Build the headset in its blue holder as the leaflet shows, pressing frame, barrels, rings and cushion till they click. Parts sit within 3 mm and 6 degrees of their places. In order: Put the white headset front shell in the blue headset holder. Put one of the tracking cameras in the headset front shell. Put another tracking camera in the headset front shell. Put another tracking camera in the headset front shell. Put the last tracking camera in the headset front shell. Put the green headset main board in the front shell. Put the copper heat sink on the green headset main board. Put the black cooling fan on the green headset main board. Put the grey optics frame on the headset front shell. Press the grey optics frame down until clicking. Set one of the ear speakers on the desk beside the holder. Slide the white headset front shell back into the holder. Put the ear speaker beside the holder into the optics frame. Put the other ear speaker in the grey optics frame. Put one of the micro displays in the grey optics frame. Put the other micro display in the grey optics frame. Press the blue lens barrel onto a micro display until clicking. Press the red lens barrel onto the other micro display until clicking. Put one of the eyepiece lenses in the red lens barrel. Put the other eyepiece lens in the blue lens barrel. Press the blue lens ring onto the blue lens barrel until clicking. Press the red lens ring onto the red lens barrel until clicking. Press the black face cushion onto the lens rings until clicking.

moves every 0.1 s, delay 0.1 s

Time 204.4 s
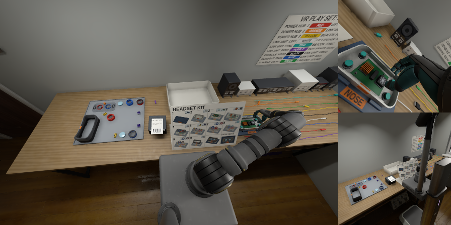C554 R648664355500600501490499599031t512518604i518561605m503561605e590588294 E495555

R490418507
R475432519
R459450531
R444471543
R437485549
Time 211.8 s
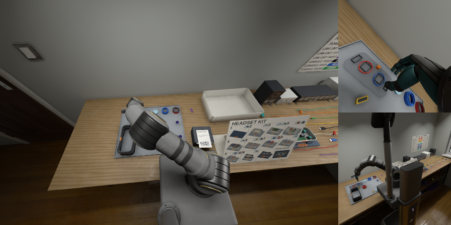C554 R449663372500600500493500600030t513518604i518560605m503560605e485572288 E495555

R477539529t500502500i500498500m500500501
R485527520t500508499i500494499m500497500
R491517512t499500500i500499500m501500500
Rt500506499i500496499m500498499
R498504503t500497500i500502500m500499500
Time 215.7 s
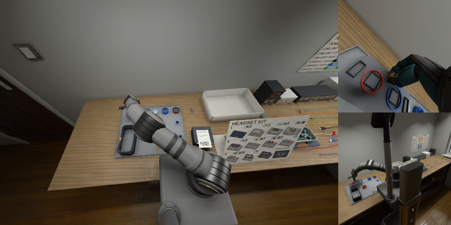C554 R442666383500600501496499600007t513529605i518548606m503549605e483583297 E495555

R522412499499515500500
R523412500499515500500
R524413500500516500500
R525413500500516500500
R527414499500517499500
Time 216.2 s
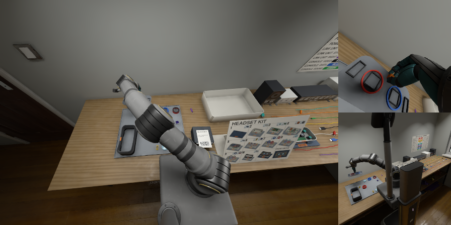C554 R449633383499600500514500599007t513529605i518548606m503549605e490568291 E495555

R534421498499521499500
R543433498499526500500
R554454497499534500500
R562474496500541500500
R568488494500545499500
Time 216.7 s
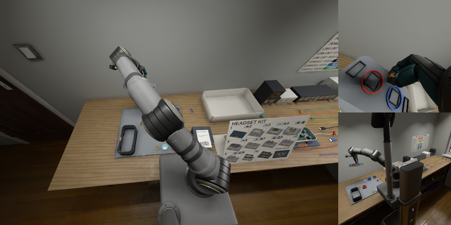C554 R463605382499600500542500591007t513529605i518548606m503549605e495562290 E495555

R572496492500548499500
R573500490500548499500
R572504489500549500500
R570507488499549500500
R564509488499547499500
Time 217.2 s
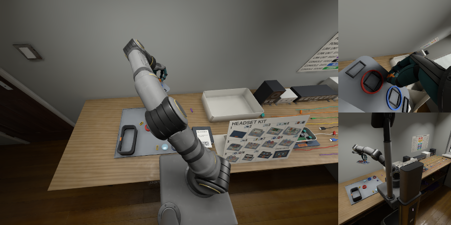C554 R489602379499600500587501549007t512529605i518548606m503549605e497560290 E495555

R546507491499535499500e499507511
R527504495
hold
hold
hold
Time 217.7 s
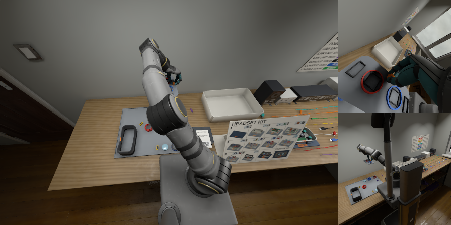C554 R505605375500600500600500509007t512529605i518548606m503549605e497562294 E495555

hold
hold
B499497500
B496491500
B493483500
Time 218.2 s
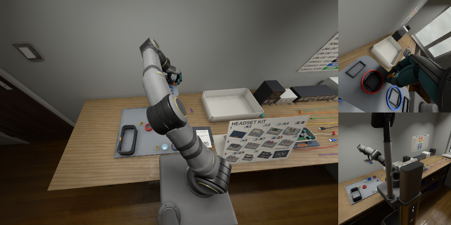C554 R506605375500600500600500508007t512529605i518548606m503549605e497562294 E495555

B490477500
B488470500
B485464500
B482459500
B480454500
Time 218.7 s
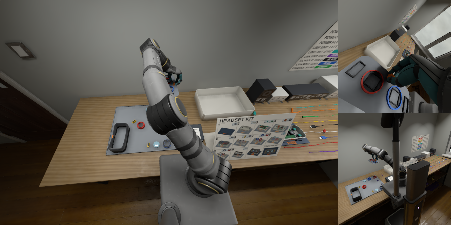C554 R506605375500600500600500508007t512529605i518548606m503549605e495562295 E495555

B479448500
B477444500
B475441500
B474438500
B473435501
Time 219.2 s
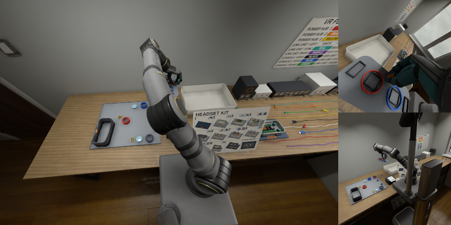C554 R506605375500600500600500508007t512529605i518548606m503549605e494562295 E495555

Rt503517494i498486494m501494497 B472433501
B472433500
B472433500
Ri501487495m500495498 B472433500
B472434500
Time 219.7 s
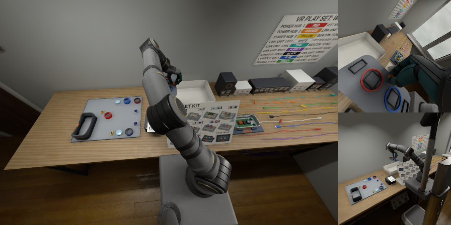C554 R506605375500600500600500508007t513529605i516548606m504548604e494562295 E495555

B473437500
B474439500
B476442500
B478446500
B480451500
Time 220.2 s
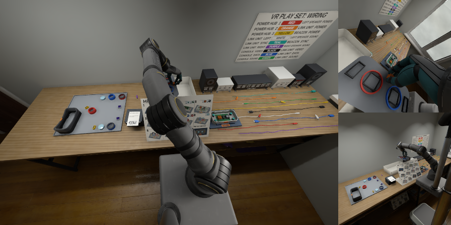C554 R506605375500600500600500508007t513529605i519547606m503549605e494562295 E495555

B482457500
B484462500
B486468500
B489474500
B492480500
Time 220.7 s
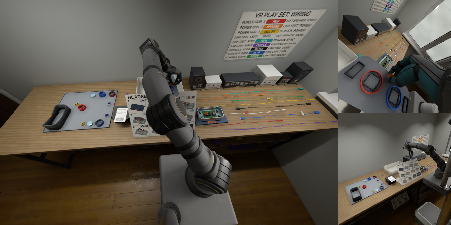C554 R505605375500600500600500508007t513529605i519547606m503549605e495562295 E495555

B495487500
B497494500
hold
hold
hold
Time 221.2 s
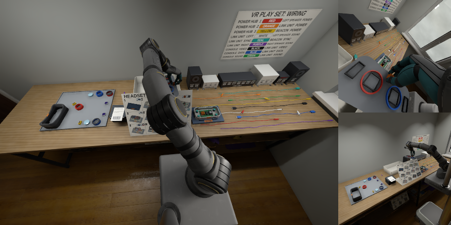C554 R506605375500600500600500508007t513529605i519547606m503549605e497562294 E495555

hold
R504499500500486500500t503518493i497486494
R506499500500472500500
R509499499500460500500
R510500499500456500500i500487495m501496498
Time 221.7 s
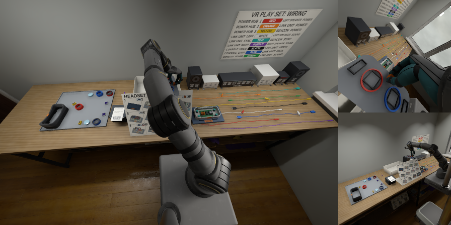C554 R507605375500600500597500524007t513529605i516548606m503548605e499560291 E495555

R510500499500454500500
R512500499500456500500
R524500498500471500500
R541501497500490500500
R560501496500512500500
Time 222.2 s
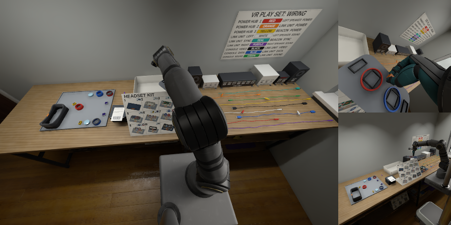C554 R512605375500600500571500570007t514529605i517548606m504548604e512548280 E495555

R573500495500528500500
R582500494500538500500
R586500493500542500500
R587500493500544500500t501518494m500497499
R586502493500544500500
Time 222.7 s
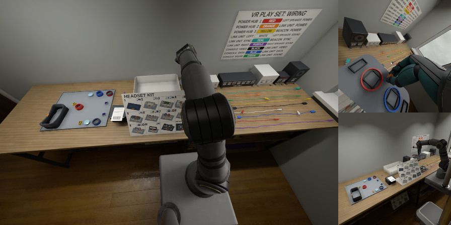C554 R541605372500600500593500538007t514529605i517548606m504548604e517547281 E495555

R579512493500544499500
R569525494500545499500
R550540496500545499500
R532552498500546500500
R517559499500546500500
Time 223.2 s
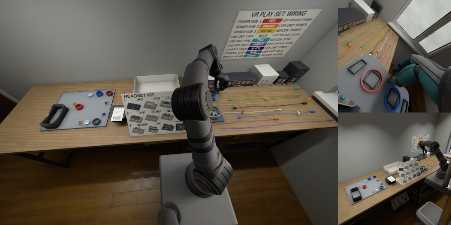C554 R568613370500600500598500478007t513529605i517548606m504549605e513555298 E495555

R509562499500546500500
R505564499500546500500
R504564499500547500500
R503564499500547500500
R503564499500547501500
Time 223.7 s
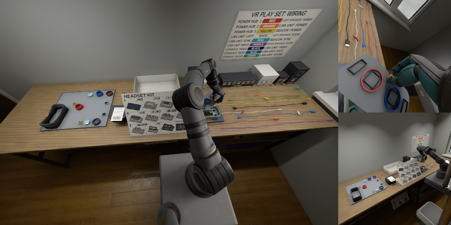C554 R571637370500600500566500425007t513529605i517548606m504549605e515573318 E495555

R503563499500546501500
R503562499500544501500
R502555499500534500500
R501546499500521500500
R501532499
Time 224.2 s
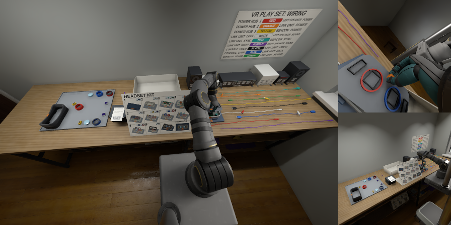C554 R572661369500600500515499401007t513529605i517548606m504549605e527591329 E495555

R501520499
hold
hold
R500501500
hold
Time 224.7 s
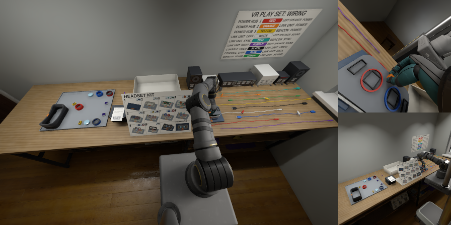C554 R572668369500600500510500400007t513529605i517548606m504549605e530597330 E495555

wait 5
R501501500
R501503500
R501504500
R501505500
R500505500
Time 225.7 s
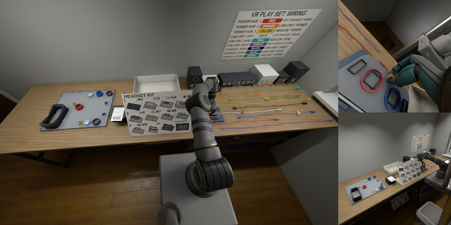C554 R572668369500600500510500401007t513529605i517548606m504549605e530597330 E495555

R500506500
R500506500
R500506500
R501505500
R501504500t501518493
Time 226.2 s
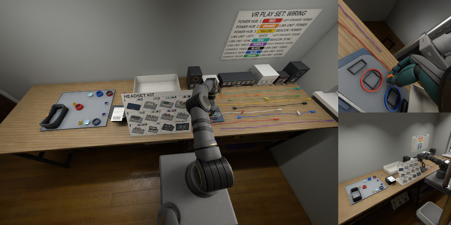C554 R572671369500600500510500401007t513529605i517548606m504549605e530598331 E495555

R500504500
R500504499
R500504499
R500504499
R500504500
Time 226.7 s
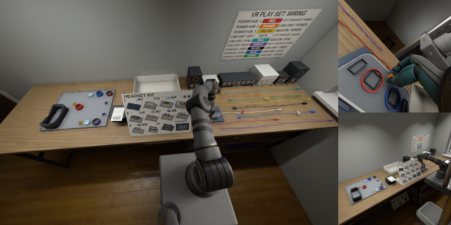C554 R572672369500600500510500400007t513529605i517548606m504549605e530599331 E495555

hold
R500499500
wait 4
R501500500
hold
hold
R500500500500501500500
R500500499
hold
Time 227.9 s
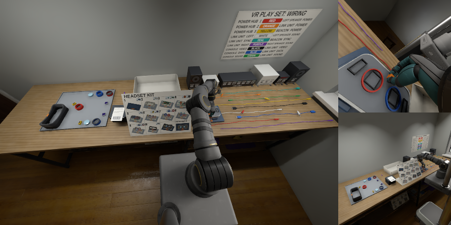C554 R572673369500600500510500400007t512529605i517548606m504549605e530599331 E495555

R500501499
R500502500
hold
R500503500
R500504500
hold
R500500500
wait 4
R501500500
hold
R500500500
R500500500500501500500m499495498
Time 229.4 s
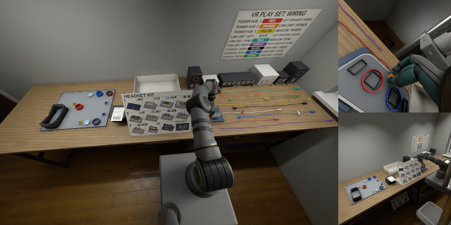C554 R572673369500600500509500400007t512529605i517548606m504549605e530599331 E495555

hold
R499500500
R499500500
R500501500
R500502500
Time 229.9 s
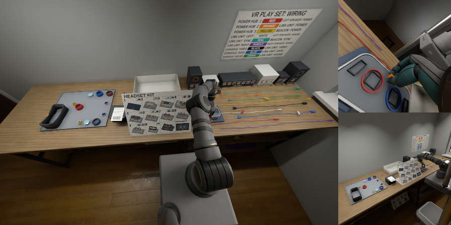C554 R572673369500600500508500400007t512529605i517548606m503549605e530599331 E495555

R501503500
hold
hold
hold
R500500500
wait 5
R501500500t502516494i500488495m501496498
R501499500t501507498i500494498m500498499
Rt500499500i500501500m499500500
R500498500m500501500
R500497500t500499500i500502500m500502500
R500496500t500499500i500502500m500503500
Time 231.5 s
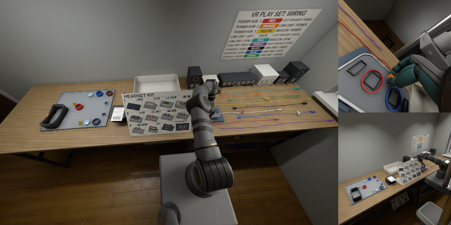C554 R572673369500600500508500400010t512527605i517550606m502550605e531599331 E495555

R500494500t500497500i499504500m500504500
R500491500t500495499i500506499m500505500
R500490500t501496499m501503500
R500490501t501498500i501502500
R500492508i501500500
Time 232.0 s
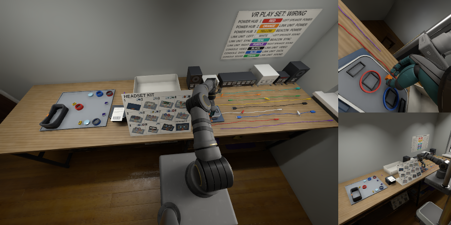C554 R572670369500600500508500400020t512523604i517556605m503556605e530598331 E495555

R499494517
R499497523
R499501524
R499506518
R500511510
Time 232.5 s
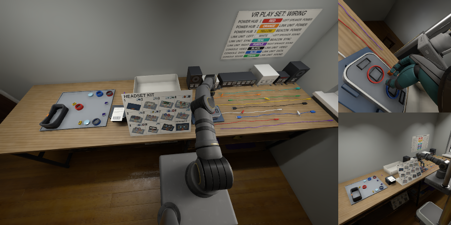C554 R571668376501600499508499400020t513523605i518555605m503556605e536603331 E495555

R500513504
R500512501
R500508500
hold
hold
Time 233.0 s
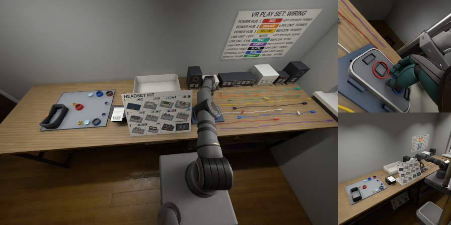C554 R571672377500600500508500400020t513523605i518555605m503555605e541609331 E495555

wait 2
R500503500m500502501
R500505501
R500506501
R501508501
R501509500
R501511500m500503502
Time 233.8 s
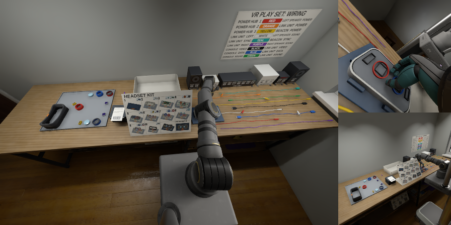C554 R571673378500600499508499400020t513523605i518555605m503554604e542610332 E495555

R500512501
R500513501
R500515502m500505503
R501500501500500500500
R501500502501500500500m499506503
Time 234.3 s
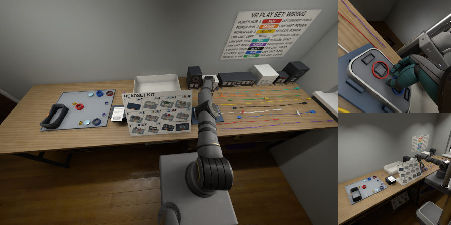C554 R571673377500600498508498400019t513523605i518555605m504553604e543611332 E495555

Rm499507504
Rm499507503
Rm500506502
hold
R500502500502500500500m500505501
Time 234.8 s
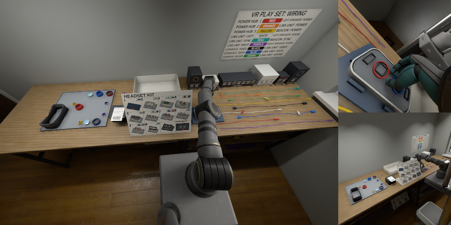C554 R571673377500600499508499400020t513523605i518555605m503555607e543610331 E495555

Rm500505500
hold
hold
R500501500
hold
hold
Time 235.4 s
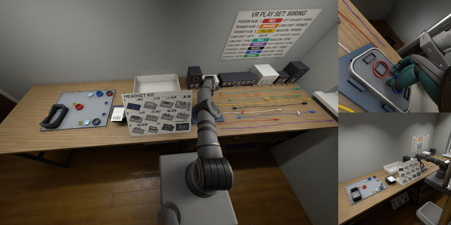C554 R571673377500600500508500400021t513523605i518555605m504556605e541609331 E495555

R500502500
R501503500
R501505499
R501507499
R500508500m500504501
R500510500m500504501
R500511500
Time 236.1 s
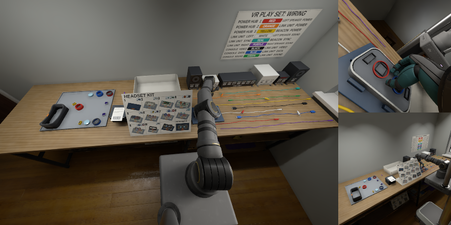C554 R571673378500600500508499400020t513523605i518555605m504555605e542610331 E495555

R501513501
R501514501m499505503
R501500501500500500500m499506503
R500500501501500500500m499507504
hold
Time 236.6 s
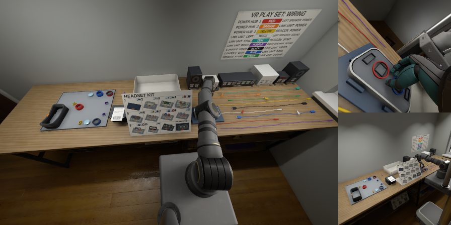C554 R571673377500600498508498400019t513523605i518555605m503553604e543611332 E495555

R500501501m500507503
hold
hold
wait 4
R501504500m500506501
R501506500
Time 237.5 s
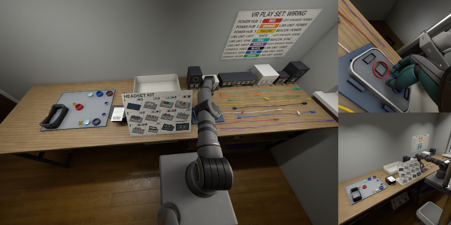C554 R571673377500600499508499400021t513523605i518555605m503556606e542610331 E495555

R501507500
R500509500m500505501
R500510500
R500512500
R501513500
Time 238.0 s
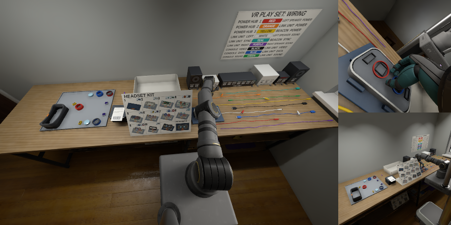C554 R571673378500600499508499400020t513523605i518555605m504555605e543611331 E495555

R501515501m499507502
R501516501
R501500501500500500500m499508504
R500500502501500500500m499509505
Rm499510505
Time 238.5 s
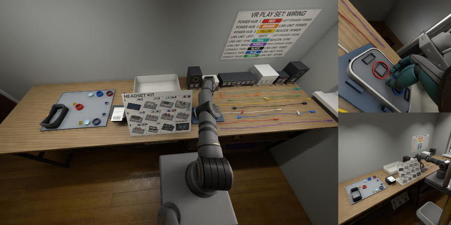C554 R571673377500600497509497400019t513523605i518555605m503553604e544612331 E495555

Rm499510504
hold
Rm500508502
hold
R500502500502501500500
Rm499507501
